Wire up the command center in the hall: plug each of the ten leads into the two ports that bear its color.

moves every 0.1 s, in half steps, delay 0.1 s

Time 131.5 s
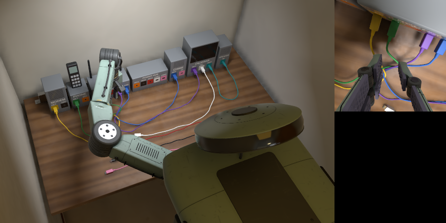C553 R460810497497600503566500575034e464750405

R548500447499442498540
R550500447499442498536e495496453
R548500445499442498500e496498455
R546502446499442498500e500488455
R547504448499444498500e500496460
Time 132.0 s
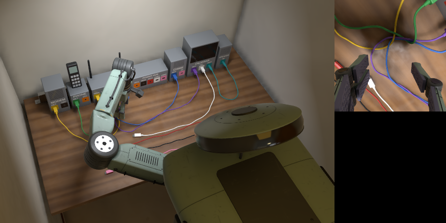C553 R473810482496600501516500599077e464746392

R547508450499446498500e495514464
R545516451499448498500e497510465
R537532458499454498500
R530544465500462500500
R521540477500474500500
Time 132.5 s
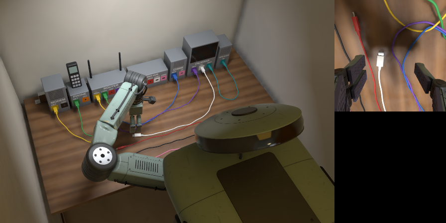C553 R484815471496600500474499597078e464748384

R512524487499486498500
R506512493
hold
hold
hold
hold
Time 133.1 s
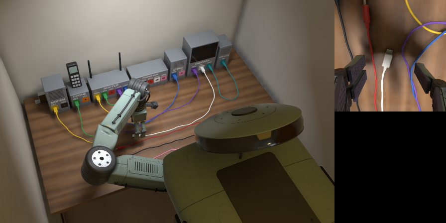C553 R486820468497600499465499594078e463749382

R502504499500506500460
R506510500499512498460
R512514498501518497460
R514518497501524497460
R513520495500524496460
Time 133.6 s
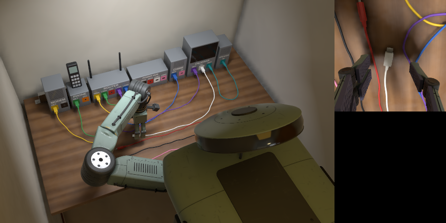C553 R488823467498600500478500598054e462752382

R510522498500520496500
R506526500499512498500e497510503
R504526499500506500500
R502520499
R500512500
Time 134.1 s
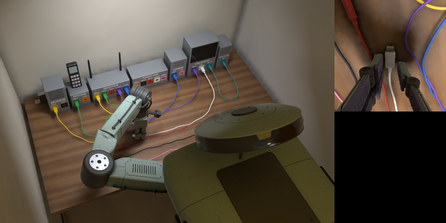C553 R490829467500600500488500599023e461756382

R500506500
hold
hold
R500500500500500500477
hold
hold
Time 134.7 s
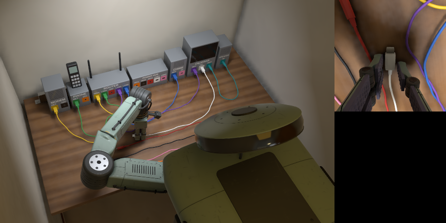C553 R490830467500600500488500599021e461756382

hold
hold
hold
hold
hold
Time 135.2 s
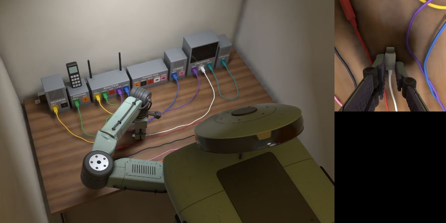C553 R490830467500600500488500599015e461756382

hold
hold
R501492502
R501480504500502500500
R504464511500508500500
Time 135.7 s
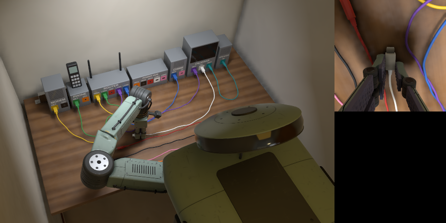C553 R490828467500600500488500599015e461756382

R509450524500514500500
R517444549500528500500e505476552
R524446574500544500500e507480579
R530462589500552500500e508494595
R531478593500556500500e512506600
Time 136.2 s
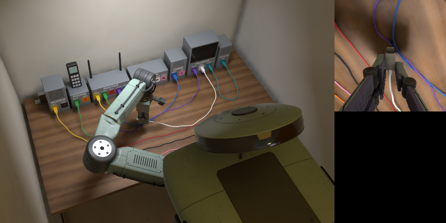C553 R495814483500600500521500598015e463751399

R532492590501556502500e516512597
R532498590501556502500e521514595
R533502592502556499500e527516593
R534502594502556499500e532516590
R532504589503554501500e537516585
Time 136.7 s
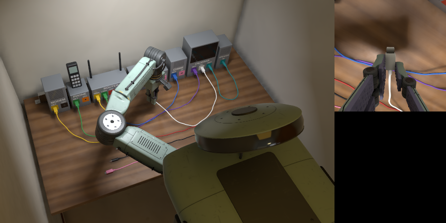C553 R505813509500600499569500573015e470755426

R528506584503550501500e537516576
R521514571503542501500e535518564
R514522559502532499500e529516549
R508526544502522499500e520518535
R503524531503514501500
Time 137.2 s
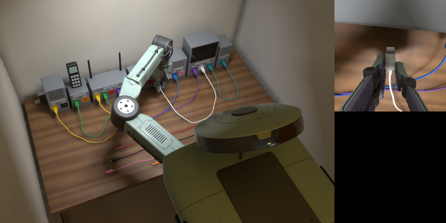C553 R510816526500600499589500545015e478759440

R501518519501508502500
R501510513500506500500
hold
hold
hold
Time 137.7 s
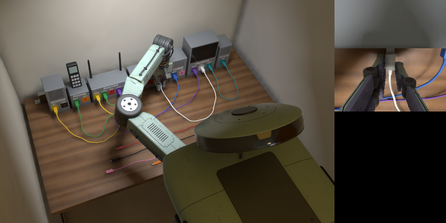C553 R510820530500600500592500539015e481762445

hold
R498502507
R498502511501498502500
R497500514
R494500513
R494500513
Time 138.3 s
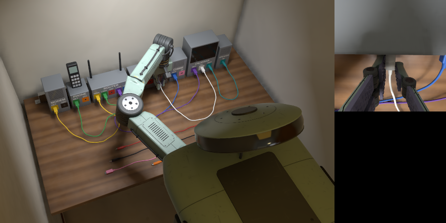C553 R510820532499600500592501540015e482762447

R494500513
R493502515
R490502519
R491502521
R493502515
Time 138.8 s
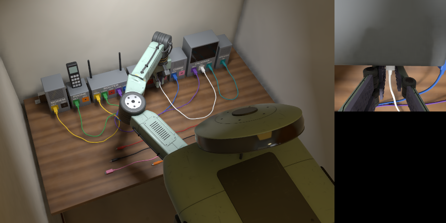C553 R509820535500600499592501540015e484763449

R491502516
R493502515
R495502510
R498502505
R498502501
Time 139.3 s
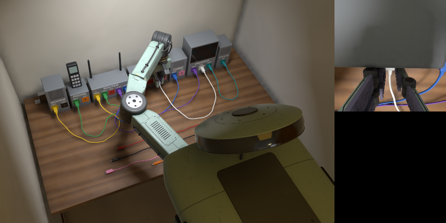C553 R509820535500600499592501540015e484763449

R500502500
hold
hold
R500500500500500500510
R500500500500500500508
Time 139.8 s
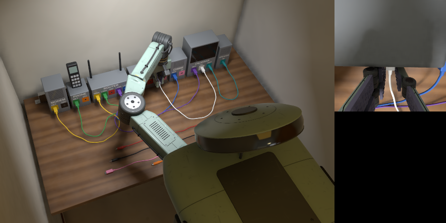C553 R509820535499600500591501540015e483763448

hold
hold
R499496498
R500490496
R498478490502496499500e493482488
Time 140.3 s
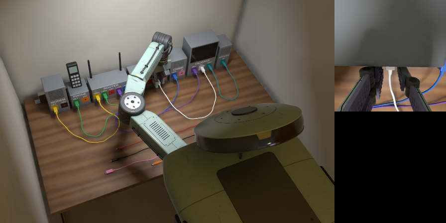C553 R509820535499600500591501540023e483763448

R496466478502492499500e486474480
R487464460500482500500e476476464
R475468439500466500500e464474445
R462476422500456500521
R457484416500452500500
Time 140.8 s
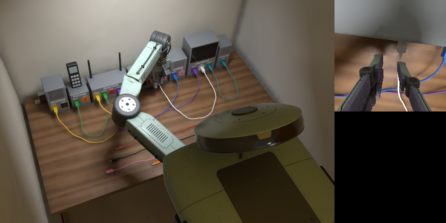C553 R505811523499600501582500557023e475755435

R456492408499446498500
R457496403499446498500e459482404
R458498402500448500500e469476401
R458500401498446501500
R458500402498446501500
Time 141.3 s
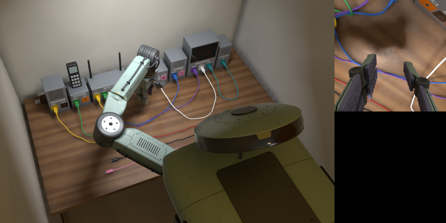C553 R493809498498600502545499589044e465751408

R456500401498446501500
R458502401500448500500
R458502401500446500500e501484395
R459506404498448501500e509482400
R461516408498450501500e512494408
